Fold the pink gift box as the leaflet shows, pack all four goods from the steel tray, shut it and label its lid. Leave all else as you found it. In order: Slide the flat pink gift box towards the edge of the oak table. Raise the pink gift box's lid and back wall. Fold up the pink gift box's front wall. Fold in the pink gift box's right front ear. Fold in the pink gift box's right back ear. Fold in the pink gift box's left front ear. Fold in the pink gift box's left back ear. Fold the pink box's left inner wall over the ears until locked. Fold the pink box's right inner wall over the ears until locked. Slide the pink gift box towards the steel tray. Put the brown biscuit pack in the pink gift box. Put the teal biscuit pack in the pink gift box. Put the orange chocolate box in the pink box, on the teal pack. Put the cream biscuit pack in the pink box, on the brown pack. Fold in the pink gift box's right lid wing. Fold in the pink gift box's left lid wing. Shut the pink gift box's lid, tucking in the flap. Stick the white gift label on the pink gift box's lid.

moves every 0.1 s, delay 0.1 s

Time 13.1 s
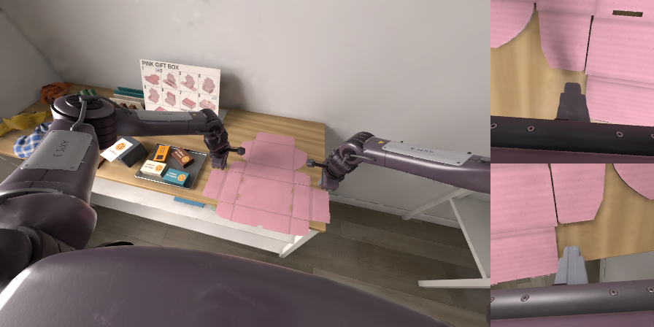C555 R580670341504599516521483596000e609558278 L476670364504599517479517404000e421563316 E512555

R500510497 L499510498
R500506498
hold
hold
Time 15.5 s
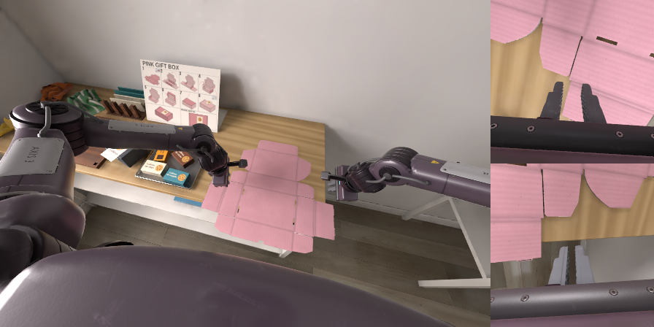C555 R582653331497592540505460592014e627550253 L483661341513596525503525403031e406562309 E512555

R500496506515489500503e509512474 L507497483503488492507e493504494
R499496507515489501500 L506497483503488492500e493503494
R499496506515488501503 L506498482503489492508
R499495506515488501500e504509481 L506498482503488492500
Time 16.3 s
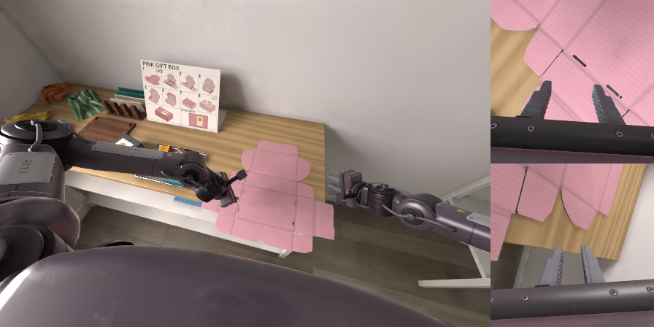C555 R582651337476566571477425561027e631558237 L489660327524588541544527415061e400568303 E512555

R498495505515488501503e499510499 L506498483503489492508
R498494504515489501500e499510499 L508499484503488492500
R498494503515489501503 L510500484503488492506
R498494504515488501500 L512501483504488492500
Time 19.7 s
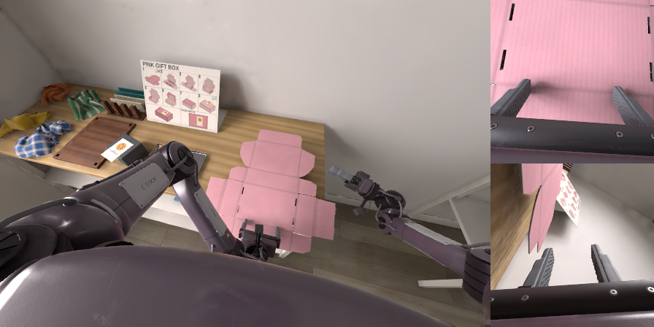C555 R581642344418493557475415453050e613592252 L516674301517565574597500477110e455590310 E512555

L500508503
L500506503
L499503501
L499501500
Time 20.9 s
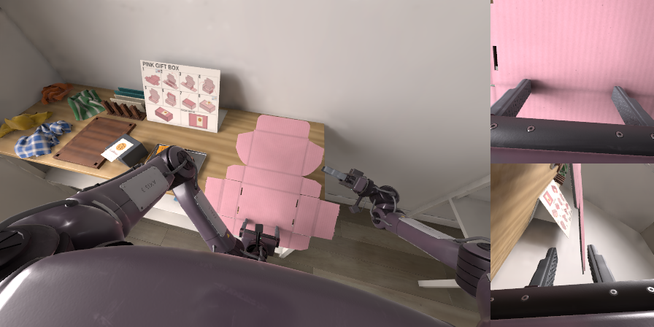C555 R570640344411492545480419445040e610592257 L516678302517565574597500477110e454592310 E512555

R465498506500493500500
R464499507500493500500
R467499506500494499500
R479498503500496499500
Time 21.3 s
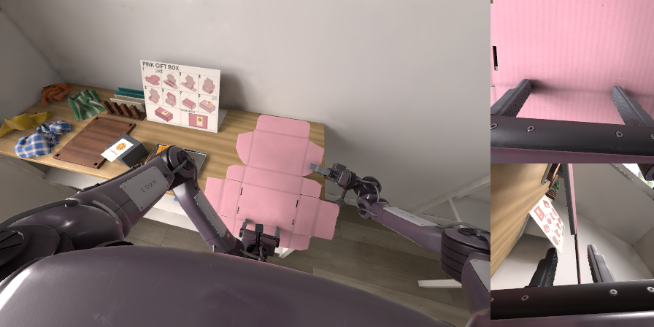C555 R555640347407491534486419443040e606592264 L516678302517565574597500477110e454592309 E512555

R493498500
L499500499501499500500
R500499499500500500460
R499499499
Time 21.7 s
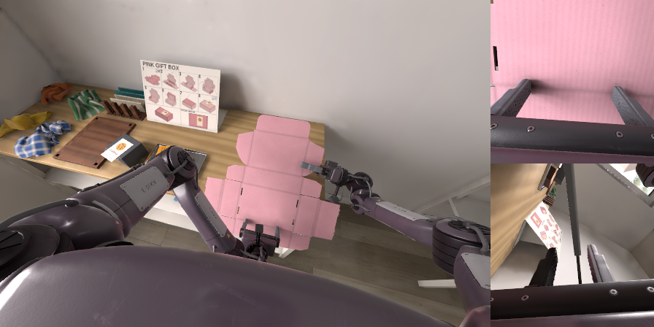C555 R552639347406492532487419442040e605592265 L516678302517564575597500477110e455592309 E512555

hold
hold
L499499500500500500500
hold
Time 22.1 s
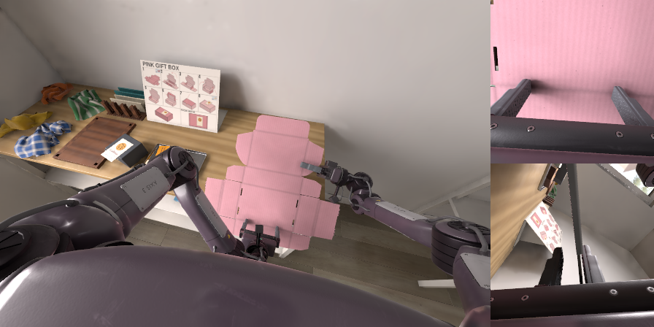C555 R552639348406492532487419442010e605592265 L516678302517564575597500477110e455592309 E512555

hold
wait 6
R498499498
hold
hold
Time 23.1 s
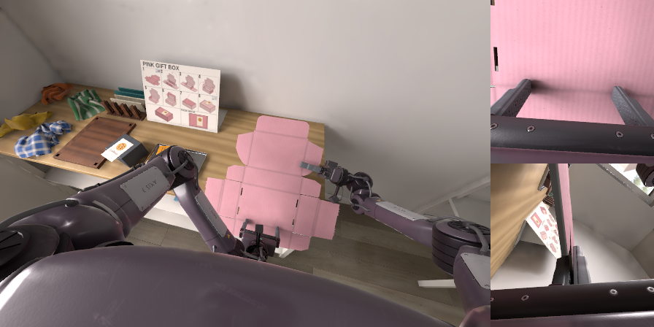C555 R552639348406492532487419442002e605592265 L516678302517565574597500477110e455592310 E512555

R498500499500500500506 L498489497
L498478496
L501475507
L504477521
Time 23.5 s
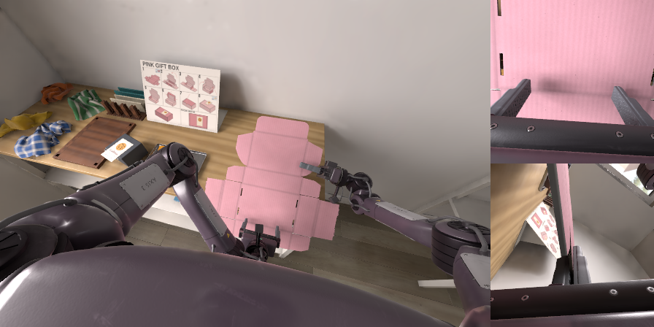C555 R552640347406492532487419443003e605592264 L516672301517565574597500477110e453588312 E512555

L505478527
L504481526
L503492519
R499498498 L502503511
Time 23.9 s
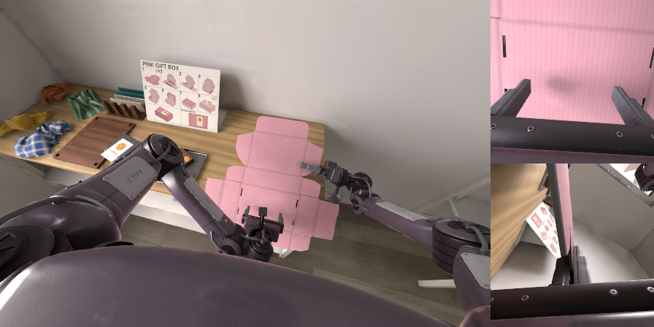C555 R552640347406492532487419443003e605592264 L519663313517565575597500478110e444586313 E512555

L501509508
R499499499501501500500 L501509508
R499500500504500499500e491508503 L500507505
R498501500508500498500e486512504 L500505503
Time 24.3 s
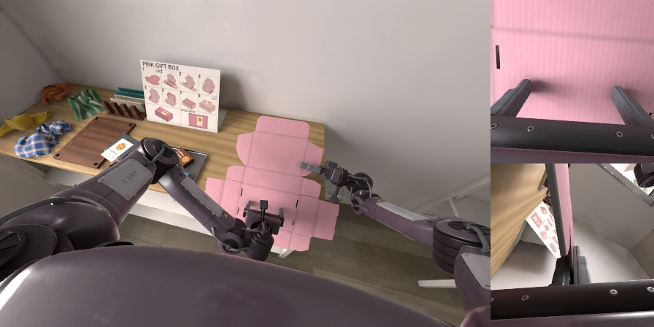C555 R552640347406492533486420441003e604593265 L519667316517564575597500477110e443588312 E512555

R498503500509500498500 L500506503
R498504499509500498500 L500507504
R497504498510500498500 L500508504
R497505496510500498500 L500509504
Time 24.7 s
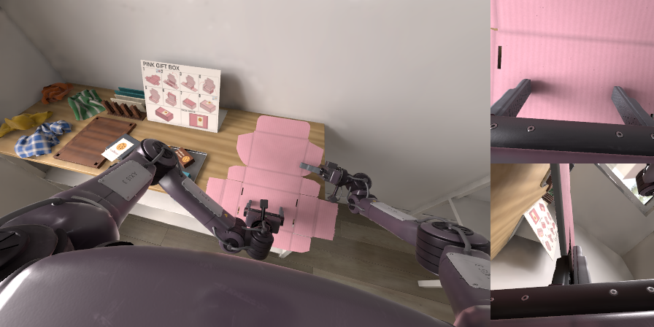C555 R553641348406491531484430431003e599598266 L520668317517564575597500477110e443589312 E512555

R497506495509500499500 L500510504
R496507495509500499500 L499510504
R496506494509500498500 L499510503
R496506493509500498500 L499511503
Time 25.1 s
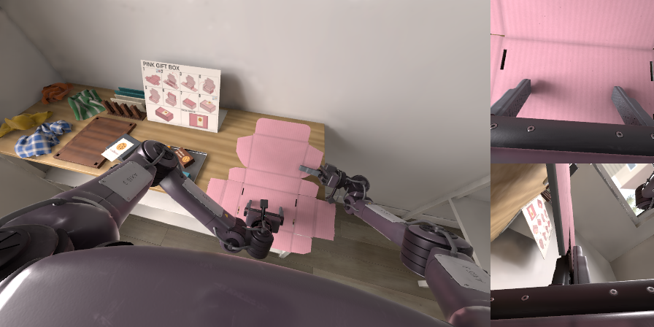C555 R552644347405490530482441421003e595602265 L520669318517564575597500477110e443590312 E512555

R496507492509499499500 L499511503
R496507492509499499500 L499511503
R497503495505500499500 L499510501
R497499498
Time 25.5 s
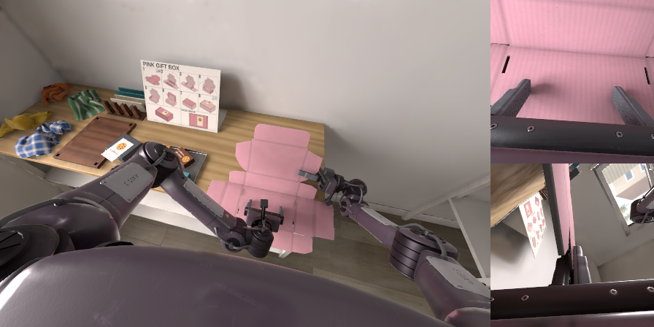C555 R552648344405488528480453414003e592604264 L521671320517563575597500478110e444590311 E512555

hold
hold
R498499499500500500500
hold
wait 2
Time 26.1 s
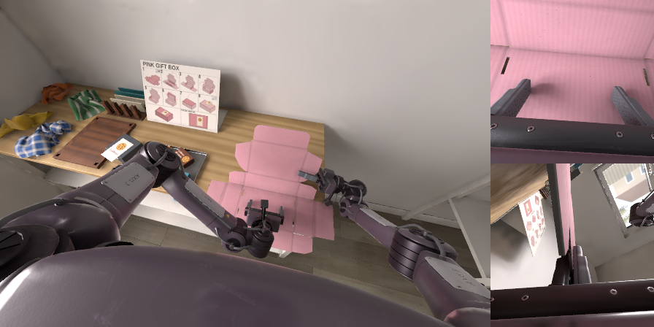C555 R552648344405488529480453414003e592604264 L521671319517563576598500478110e444590311 E512555

R499499499
hold
hold
hold
R498499499500500500510
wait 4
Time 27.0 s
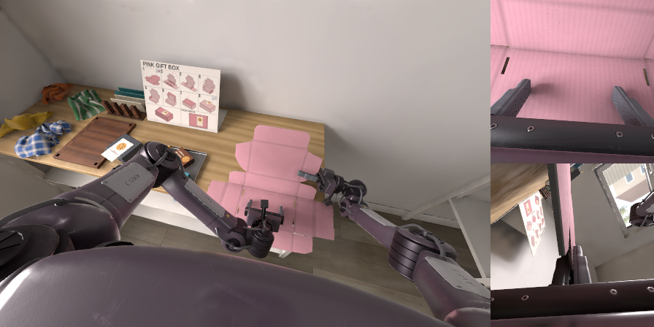C555 R552648344405488529480453414013e592604264 L521671319517563576598500478110e444590311 E512555

hold
hold
R497498494503499497500
R494497487509498492500e514489502
R493496483512497489503e522479506
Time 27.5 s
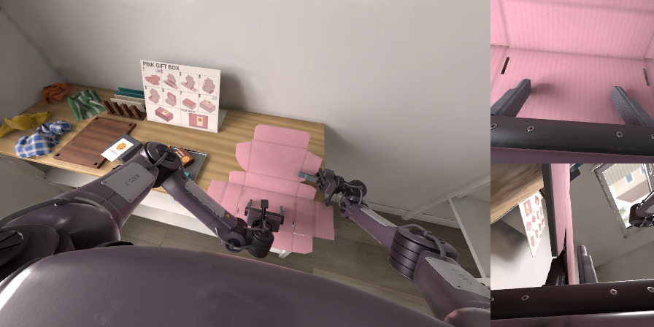C555 R551647342404490528479457412013e595602265 L521671319517563576598500478110e444590311 E512555

R494496483512497490500e523472510
R495496483511497490505e523465513
R496496482511497489500e525456514
R496496481513498488508e524452512
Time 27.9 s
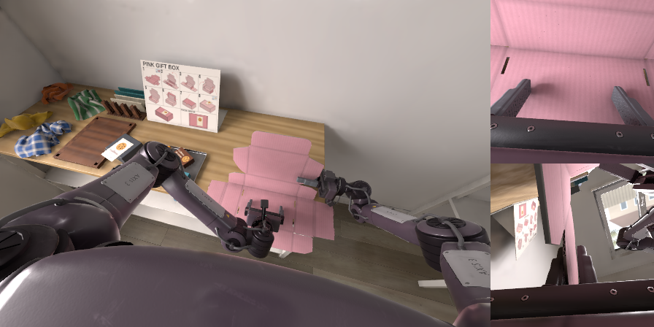C555 R549646336403501523477477405016e605586270 L521671319517563576598500478110e444590311 E512555

R497497479514498487500e522454506
R497499477514498487505e524459494
R494503471514498488500e525468483
R491507463515499490509e523480476
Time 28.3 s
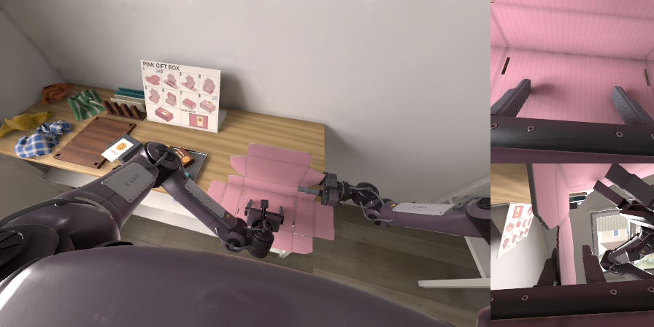C555 R548646327404514523477502403027e616568268 L521670319517563576598500478110e444590311 E512555

R491512462514499491500e518489476
R491515465512500491509e513496479
R492515471509500492500e508501484
R494514477507500494500e505502489
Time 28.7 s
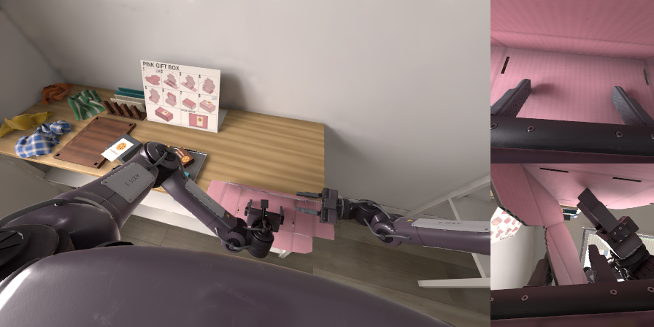C555 R544651311406522527478525406045e623565259 L521671320517563576598500478110e444590312 E512555

R496509487505500496500e502502495
R498503495e501501498
hold
hold
